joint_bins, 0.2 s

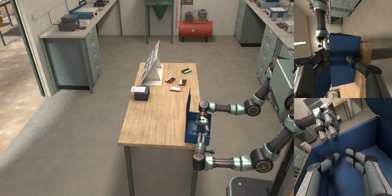R joints 15 -7 77 59 -87 24, 503 29 833, 3 91 -41, 92 -19 -34, 13, tips 0 -16 146, 12 14 147, -12 14 146. L joints 18 7 67 83 -94 -97, 498 69 848, -4 -97 -23, 2 23 -97, 37, tips 0 16 143, 12 -38 147, -12 -38 147. Torso joints 702. Base. Camera 558 1242 1955, 19 -80 -56, -98 -21 -4

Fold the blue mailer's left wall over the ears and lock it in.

127 131 135 131 125 132 28 128 128 128 128 128 128 128 128 128 126 128 142 123 126 139 37 128 128 128 128 128 128 128 128 128 128 128 128 128
